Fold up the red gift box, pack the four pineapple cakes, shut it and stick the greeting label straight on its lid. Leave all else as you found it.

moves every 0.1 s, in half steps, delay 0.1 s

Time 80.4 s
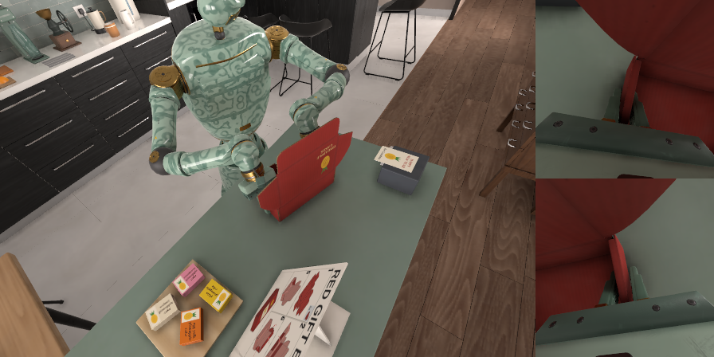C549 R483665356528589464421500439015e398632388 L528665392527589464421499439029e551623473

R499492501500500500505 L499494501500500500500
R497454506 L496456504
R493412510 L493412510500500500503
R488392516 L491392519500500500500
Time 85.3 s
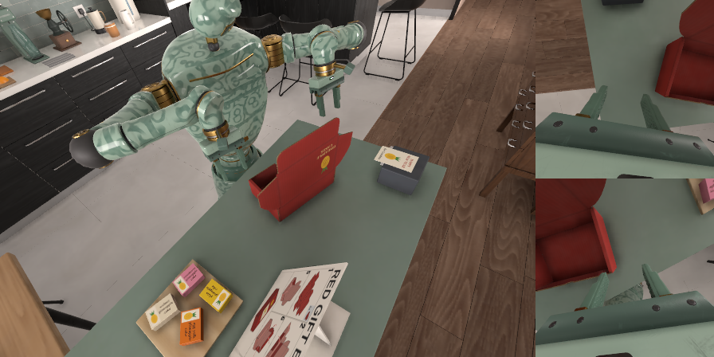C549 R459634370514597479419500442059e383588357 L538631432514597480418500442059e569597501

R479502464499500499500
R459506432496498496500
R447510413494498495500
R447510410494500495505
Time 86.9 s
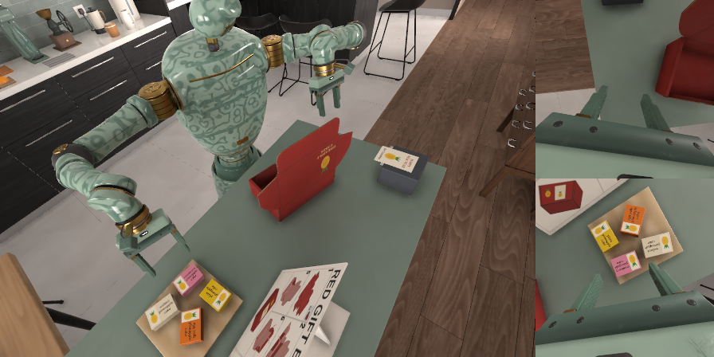C549 R420641301525591468421500439081e352604366 L538631432514597480418500442059e569597501

R454506417493500496500
R457506425493500496500
R471504449
R489500474497500497503
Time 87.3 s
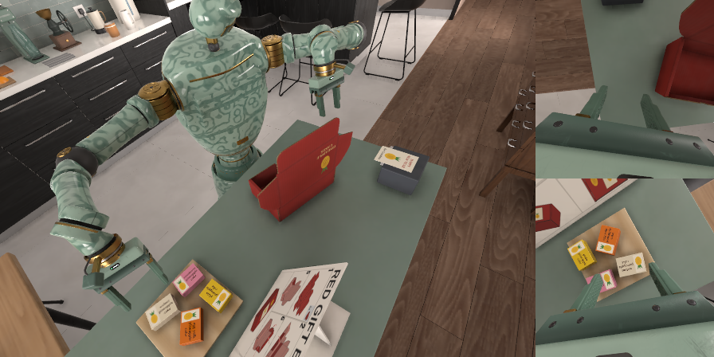C549 R411643286527590465421500439081e355605364 L537631432514597480418500442059e569597501

R500498492
R501498499
hold
hold
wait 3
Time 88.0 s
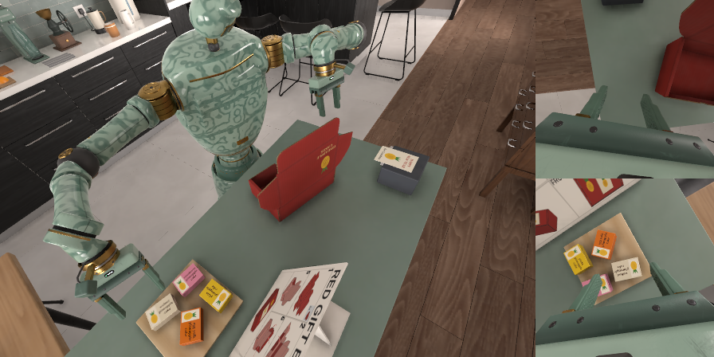C549 R411643285528589464421500439084e356605364 L538631432514597480418500442059e569597501

R504538498e500502500
R507576495e504516498
R507584495
R504570498
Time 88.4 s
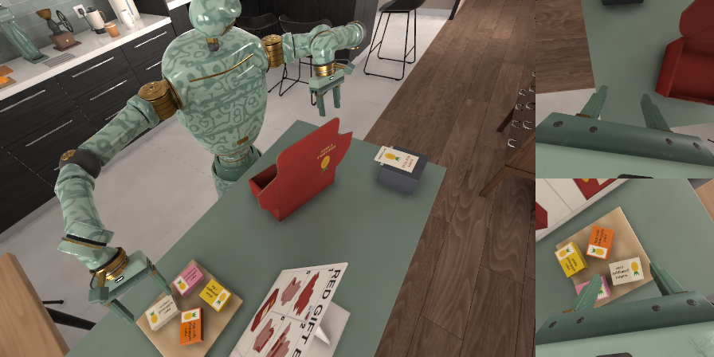C549 R412655284528589465421500439084e357608364 L538631432514597480418500442059e569597501

R503552500
R501542501
R499524501
hold
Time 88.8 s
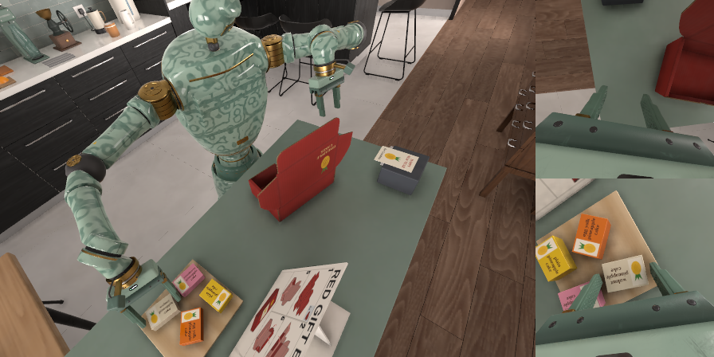C549 R413664284528589465421500439084e357611364 L538631432514597480418500442059e569597501

hold
R500498500500500500482
hold
hold
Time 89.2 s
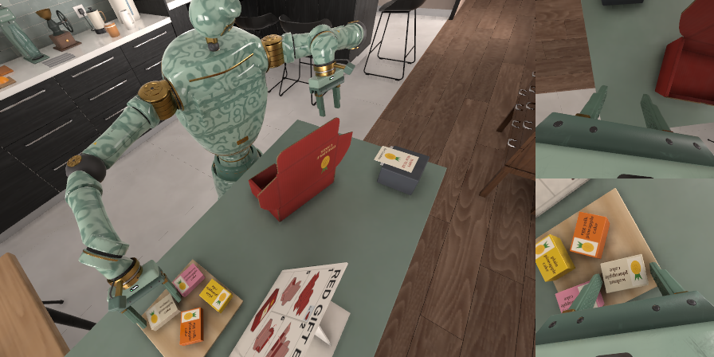C549 R413664284528589465421500439084e357611364 L538631432514597480418500442059e569597501

hold
hold
hold
hold
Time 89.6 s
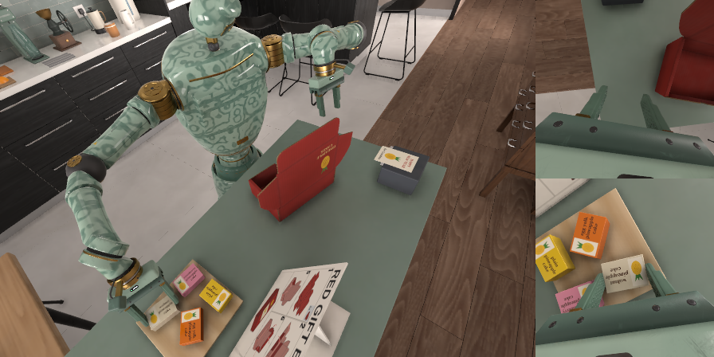C549 R413664284528589465421500439069e357611364 L538631432514597480418500442059e569597501

hold
R499498501500500500496
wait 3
R501452501
R503408503
R511396515
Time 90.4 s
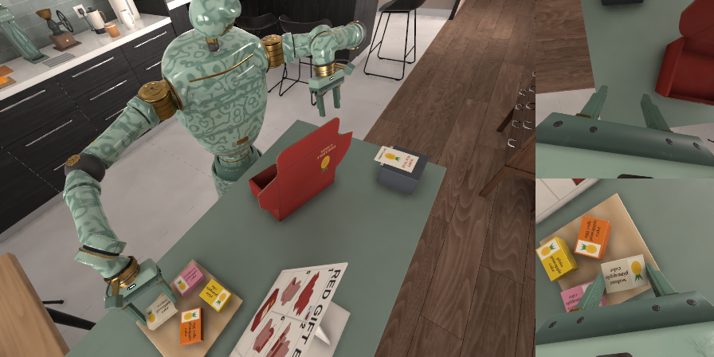C549 R413655284528589464421500439069e357609364 L537631432514597480418500442059e569597501

R521418530
R537446551
R552470573
R561486587e489488506
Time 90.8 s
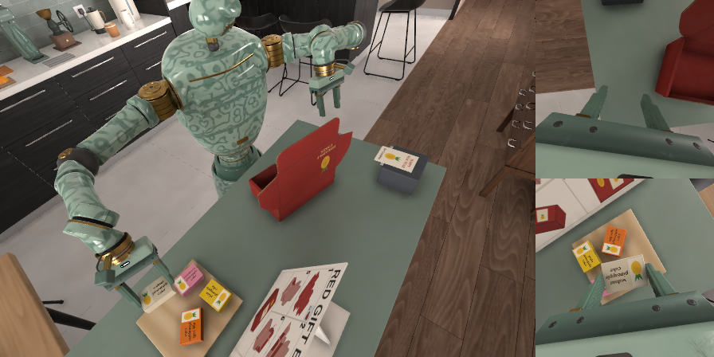C549 R418643291528589464421500439069e355606364 L538631432514597480418500442059e569597501

R566492594e494488503
R569494596
R569498596
R570498595
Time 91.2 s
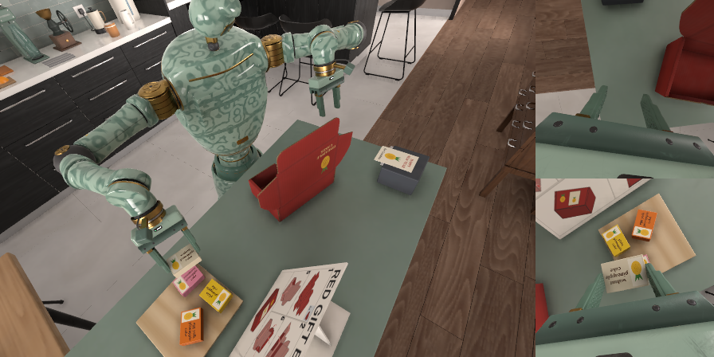C549 R433642313528589464421500439069e354604365 L538631432514597480418500442059e569597501

R569496596
R570496598
R570496598
R569498596e554484477
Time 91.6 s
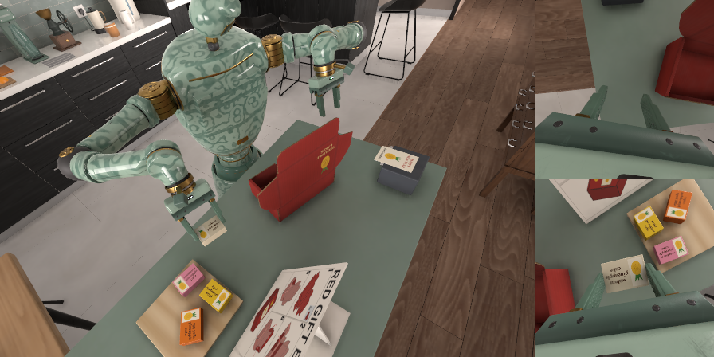C549 R448641332528589464421500439069e361603361 L538631432514597480418500442059e569597501

R567498595
R570496592
R574496588
R580496579
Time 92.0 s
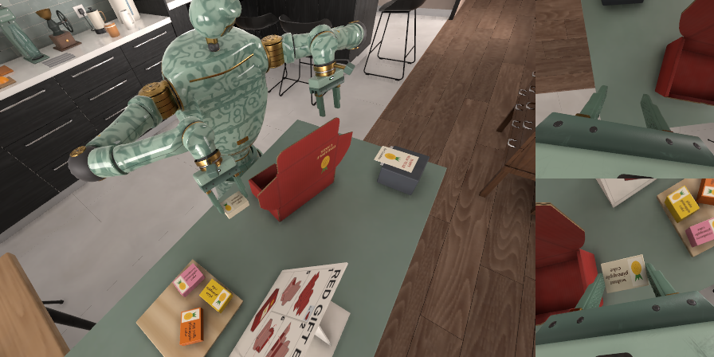C549 R462640351528589464421500439069e377599356 L537631432514597480418500442059e569597501

R586498569
R594498560
R598498553
R602498548500500500500
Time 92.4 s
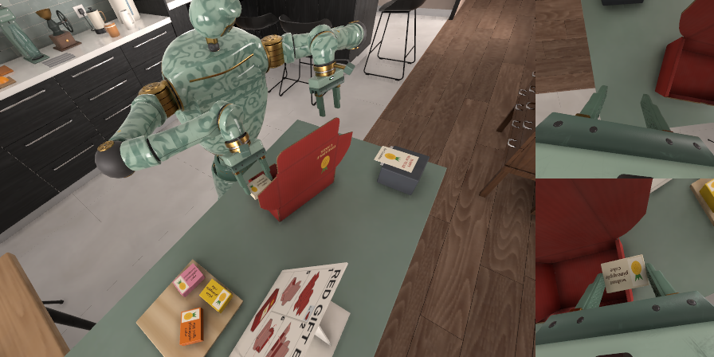C549 R482640364527589464421500439069e400595356 L538631432514597480418500442059e569597501

R605498545
R605498545
R605498545
R599498543
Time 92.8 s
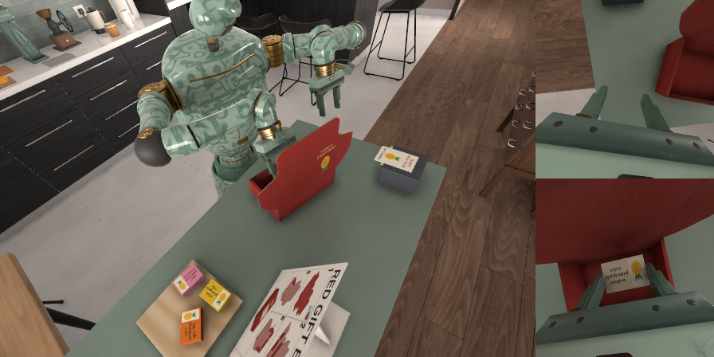C549 R501640373526589464420499439069e418593360 L538631432514597480418500442059e569597501

R588498538
R559498525
R530498512
R510498504
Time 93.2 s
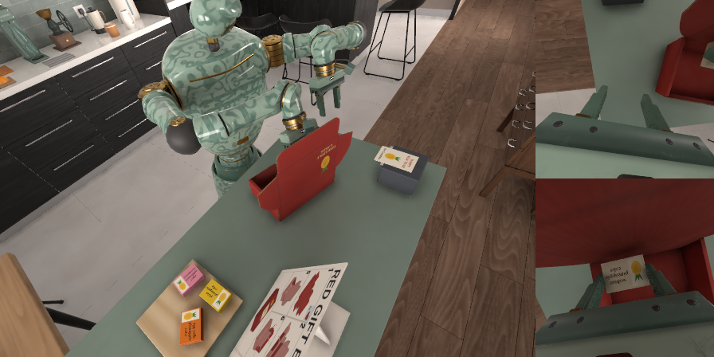C549 R517640379527589464421499439069e436594369 L538631432514597480418500442059e569597501

hold
R500498500
hold
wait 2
R493534502
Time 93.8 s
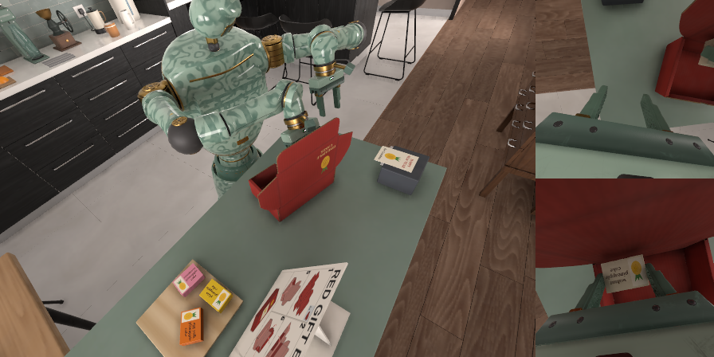C549 R517640380527589464421500439069e437594369 L538631432514597480418500442059e569597501

R487568505
R490582505
R496574504
R497562503
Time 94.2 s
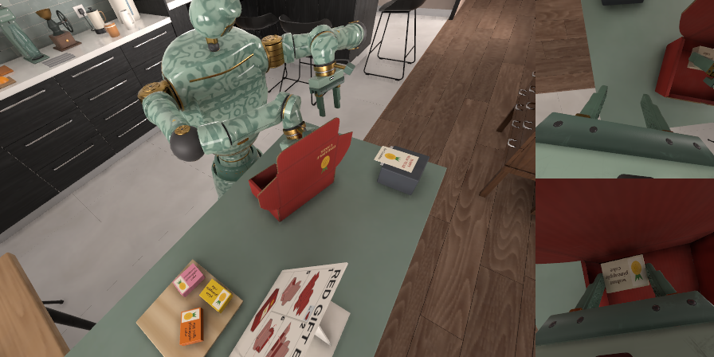C549 R516651380527589464421500439069e436601368 L538631432514597480418500442059e569597501

R499548501
R500538500
R499530501500500500510
R499516501500500500509
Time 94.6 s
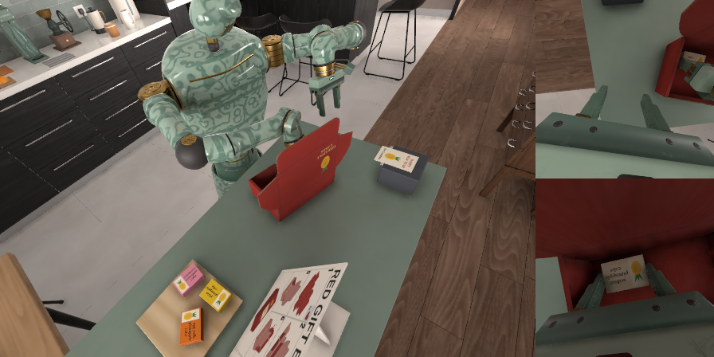C549 R516663380527589464421500439069e436608368 L538631432514597480418500442059e569597501

hold
hold
hold
hold
R500452500
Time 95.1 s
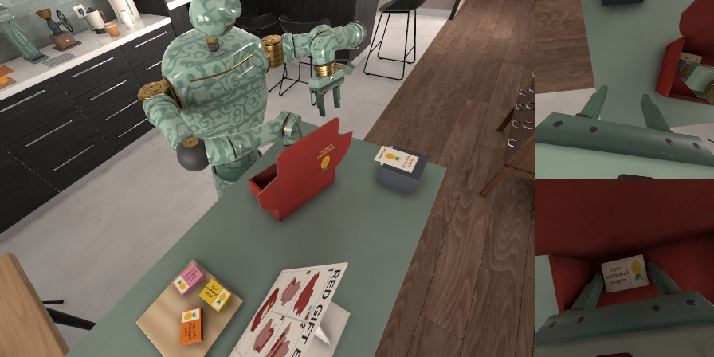C549 R516665380527589464421500439078e436609368 L538631432514597480418500442059e569597501

R499408499
R490392496
R477406492500502500500
R455430481500506500500
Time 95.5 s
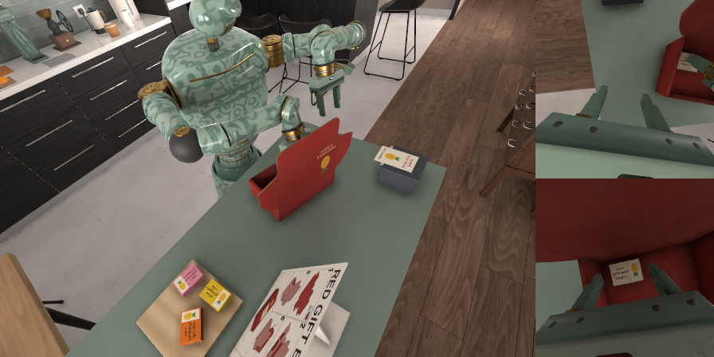C549 R515648380528589464421500439078e435600367 L538631432514597480418500442059e569597501

R434454471500508500497
R412478462500510500500
R398492457501512501500
R392500455500514503500
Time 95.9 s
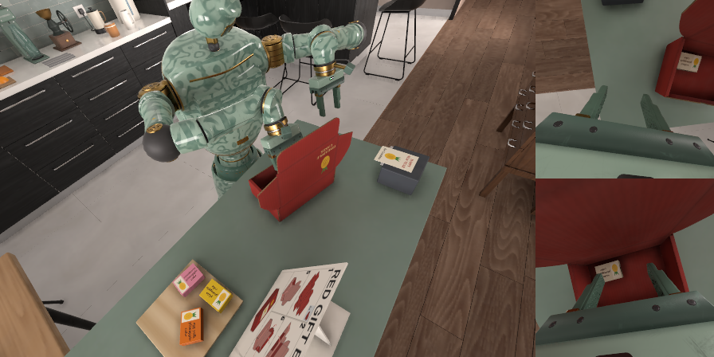C549 R497640372526589462417501445075e418592360 L538631432514597480418500442059e569597501

R391500453500514503500
R391500453500512503500
R393500450501512501496
R403502443500512500500
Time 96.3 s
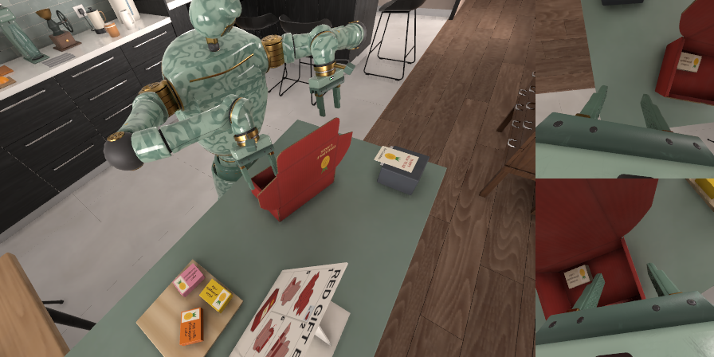C549 R475640362522589460412501452073e396592356 L538631432514597480418500442059e569597501

R412502433499512501497
R427504419500512503500
R440504409500512503500
R451504400499512501500
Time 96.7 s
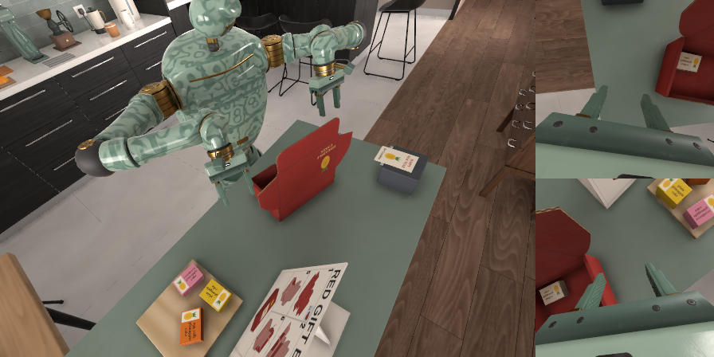C549 R461640348519589459409500459070e382594356 L537631432514597480418500442059e569597501

R456502394500510500500
R458502393500510500500
R459502391497510500497
R459502391497510500500
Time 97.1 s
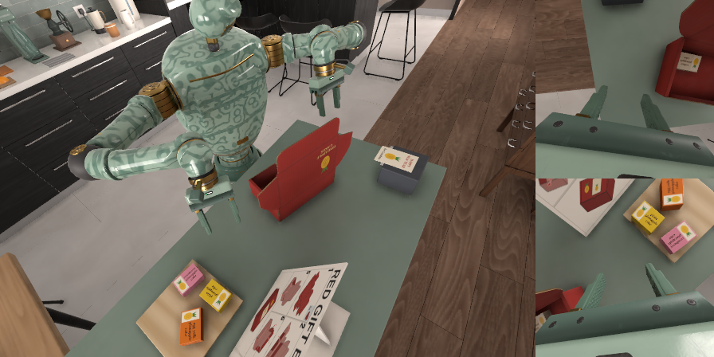C549 R452641326515590458406500466070e373599357 L538631432514597480418500442059e569597501

R460502393499510499500
R458502393499510499500
R458502393497510500500
R459502391497510500500
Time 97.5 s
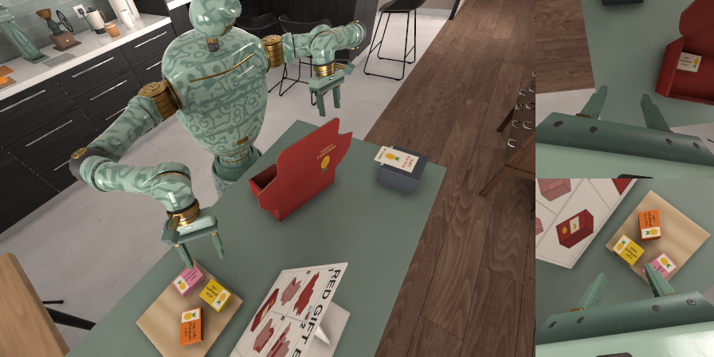C549 R443642301512590457404500473067e372602357 L537631432514597480418500442059e569597501

R462500394497510500497e531500493
R462500400497510500500e537498493
R467500409497508500500
R478502439497506500500
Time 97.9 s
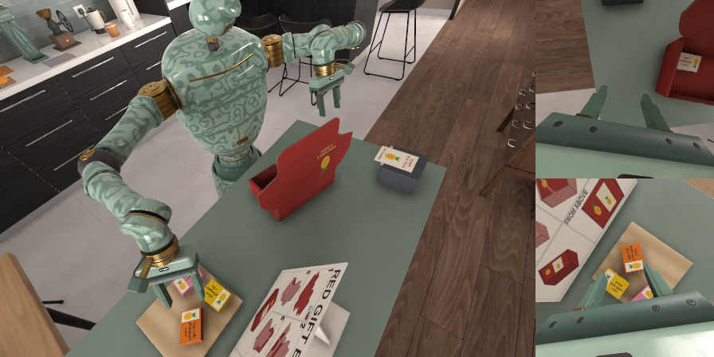C549 R436642282509590457402500479064e378602356 L537631432514597480418500442059e569597501

R490500469
R497496489
hold
hold
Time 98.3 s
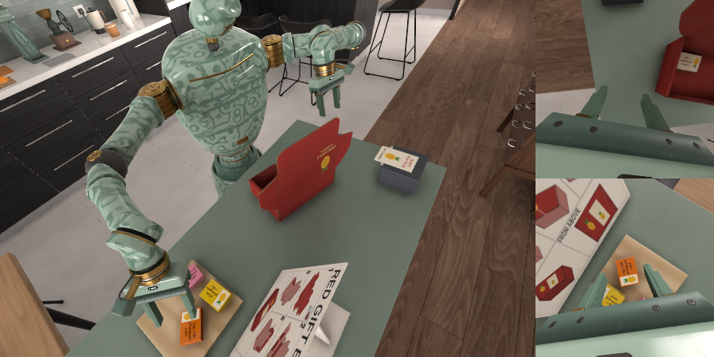C549 R433642276508589456402500481064e383602355 L537631432514597480418500442059e569597501

R501500501
hold
hold
R500538500
R500576500
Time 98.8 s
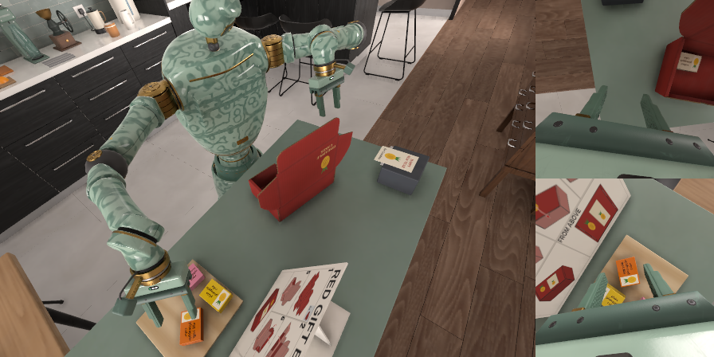C549 R434645276508589455402500481064e383603355 L538631432514597480418500442059e569597501

R497586500
R499568501
R500552503
R500540503
